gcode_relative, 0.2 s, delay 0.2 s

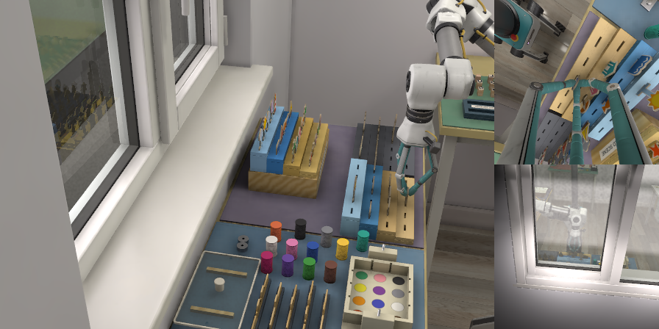R 483 62 39, 0 0 -100, 100 10 0, 0, tips 0 -8 199, 5 3 199, -4 3 199. Base. Camera 453 1395 937, 26 -80 -54, -95 -31 0

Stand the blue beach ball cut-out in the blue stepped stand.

G91 G1 X0.3 Y-0.2 Z-7.3 A-0.5 B1.1 C-0.5 S9.3
M100 (index) 1.1 0.8 1.0
M100 (middle) -1.1 -1.4 -0.1
